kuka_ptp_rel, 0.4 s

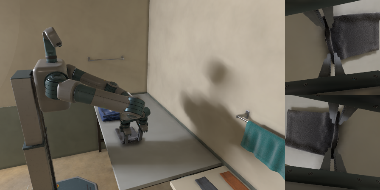R joints 80 32 -124 111 -121 45 -88, 497 -114 39, 7 22 -97, 1 -98 -22, 11. L joints 68 -15 -101 43 76 -83 -118, 610 -113 38, -6 21 -98, 2 98 21, 11. Torso joints 833. Base. Camera 134 -1294 900, 36 86 -36, 92 -38 2

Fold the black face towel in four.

R: PTP_REL {A1 2.34, A2 -3.30, A3 1.22, A4 1.22, A5 2.91, A6 4.79, A7 2.40}
R: GRIP(5.4)
L: PTP_REL {A1 2.01, A2 6.32, A3 2.06, A4 10.66, A5 0.47, A6 -0.46, A7 3.63}
L: GRIP(5.5)
